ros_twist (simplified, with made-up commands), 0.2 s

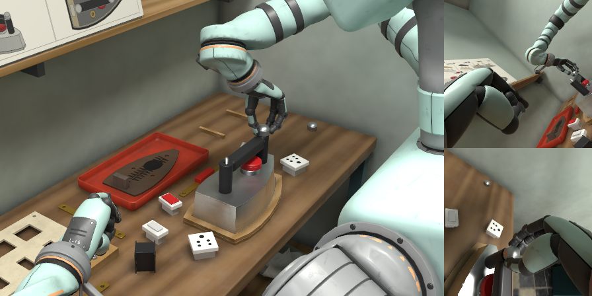R 461 -272 138, 0 0 -100, -47 -88 0, 16, tips 11 24 104, 20 52 105, 5 53 105. L 450 131 166, 33 -78 -53, -20 49 -85, 0, tips 18 -37 67, 15 -39 104, 5 -37 62. Base. Camera -43 596 650, 50 -72 -49, -82 -58 3

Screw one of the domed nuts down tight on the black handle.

right_twist: {linear: {x: 0.000, y: 0.001, z: -0.004}, angular: {x: -0.01, y: -0.02, z: -2.16}}
right_gripper: {position: 0.001}
right_thumb: {thumb_x: 0.000, thumb_y: 0.000, thumb_z: 0.000}
right_index: {index_x: 0.000, index_y: 0.000, index_z: 0.000}
right_middle: {middle_x: 0.000, middle_y: 0.000, middle_z: 0.000}
left_twist: {linear: {x: 0.000, y: 0.000, z: 0.000}, angular: {x: 0.00, y: 0.00, z: 0.00}}
left_gripper: {position: 0.000}
left_thumb: {thumb_x: 0.000, thumb_y: 0.000, thumb_z: 0.000}
left_index: {index_x: 0.000, index_y: 0.000, index_z: 0.000}
left_middle: {middle_x: 0.000, middle_y: 0.000, middle_z: 0.000}
cmd_vel: {linear: {x: 0.000, y: 0.000}, angular: {z: 0.00}}
